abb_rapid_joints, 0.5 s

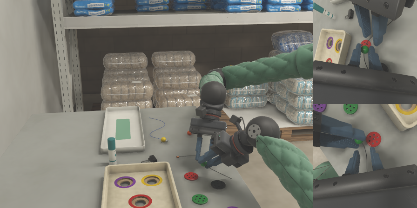R joints 57 54 -63 127 -113 70 10, 666 -137 871, 31 42 -86, 84 -54 4, 26. L joints 45 27 -57 124 -145 72 150, 676 -100 878, 51 -57 -64, -75 6 -65, 19. Torso joints 594. Camera 1042 716 1370, -24 -91 -33, -97 26 -2
T_ROB_R: MoveAbsJ [57.1,54.0,-62.8,127.1,-113.2,70.3,9.9], vmax, fine, tool0;
T_ROB_R: g_MoveTo 26.1;
T_ROB_L: MoveAbsJ [45.4,27.0,-57.4,124.2,-144.7,71.9,149.7], vmax, fine, tool0;
T_ROB_L: g_MoveTo 18.6;
Set_torso [594.2];

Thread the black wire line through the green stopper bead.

T_ROB_R: MoveAbsJ [58.0,56.8,-61.0,129.2,-110.1,71.1,9.5], vmax, fine, tool0;
T_ROB_L: MoveAbsJ [45.5,26.2,-56.9,124.0,-143.0,73.3,151.0], vmax, fine, tool0;
T_ROB_L: g_MoveTo 0.0;
